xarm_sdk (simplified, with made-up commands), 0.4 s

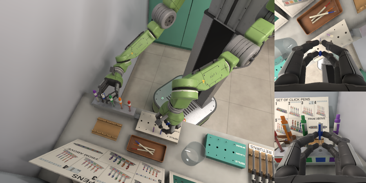R 637 -74 85, 82 58 -1, 58 -82 0, 7, tips 18 -11 146, 18 12 146, -18 11 147, -18 -11 146. L 502 207 110, 17 1 -99, 3 -100 0, 4, tips 19 10 147, 18 -10 147, -18 -11 147, -18 12 147. Base. Camera 745 354 833, -29 -42 -86, -80 59 -2
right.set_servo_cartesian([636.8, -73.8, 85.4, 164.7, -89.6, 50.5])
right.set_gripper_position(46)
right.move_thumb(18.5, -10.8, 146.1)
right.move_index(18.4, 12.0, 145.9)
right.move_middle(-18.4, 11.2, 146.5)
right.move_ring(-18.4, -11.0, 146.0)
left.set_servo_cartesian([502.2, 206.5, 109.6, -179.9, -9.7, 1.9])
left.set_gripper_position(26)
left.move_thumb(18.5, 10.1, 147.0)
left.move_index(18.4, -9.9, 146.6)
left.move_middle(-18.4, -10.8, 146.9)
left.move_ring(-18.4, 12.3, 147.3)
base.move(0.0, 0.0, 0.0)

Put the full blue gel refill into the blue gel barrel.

right.set_servo_cartesian([636.9, -73.7, 85.0, 164.4, -89.6, 50.7])
right.set_gripper_position(1)
right.move_thumb(18.5, 7.9, 136.3)
right.move_index(18.4, -12.1, 133.8)
right.move_middle(-18.4, -7.9, 138.2)
right.move_ring(-18.4, 8.1, 137.0)
left.set_servo_cartesian([502.2, 206.6, 119.2, -179.9, -9.7, 1.9])
left.set_gripper_position(7)
left.move_thumb(18.5, 9.2, 146.4)
left.move_index(18.4, -7.8, 146.0)
left.move_middle(-18.4, 5.2, 140.1)
left.move_ring(-18.4, -4.8, 139.6)
